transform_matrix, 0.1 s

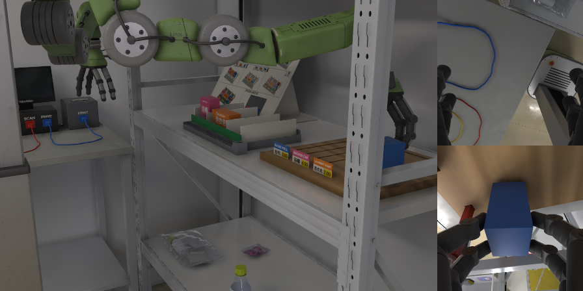R 566 -446 93, -10 -40 -91, 97 -24 0, 40, tips 18 -29 146, 18 27 146, -18 27 146, -18 -28 146. L 239 524 82, 0 0 -100, 32 -95 0, 126, tips 18 74 147, 18 -74 147, -18 -74 147, -18 74 147. Base. Camera -166 -1137 359, 45 85 -27, 89 -46 -1
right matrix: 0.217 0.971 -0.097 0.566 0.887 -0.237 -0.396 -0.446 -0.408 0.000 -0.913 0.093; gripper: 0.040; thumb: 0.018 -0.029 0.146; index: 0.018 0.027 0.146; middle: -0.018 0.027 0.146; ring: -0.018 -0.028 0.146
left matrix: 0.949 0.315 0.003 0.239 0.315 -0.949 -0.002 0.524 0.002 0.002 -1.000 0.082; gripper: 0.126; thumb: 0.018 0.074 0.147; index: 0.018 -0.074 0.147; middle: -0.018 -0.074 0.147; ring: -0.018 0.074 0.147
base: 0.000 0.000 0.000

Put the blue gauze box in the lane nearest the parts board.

right matrix: 0.206 0.973 -0.099 0.566 0.893 -0.229 -0.387 -0.445 -0.399 -0.009 -0.917 0.116; gripper: 0.025; thumb: 0.018 -0.019 0.144; index: 0.018 0.013 0.143; middle: -0.018 0.014 0.142; ring: -0.018 -0.014 0.143
left matrix: 0.949 0.315 0.003 0.239 0.315 -0.949 -0.003 0.524 0.001 0.004 -1.000 0.082
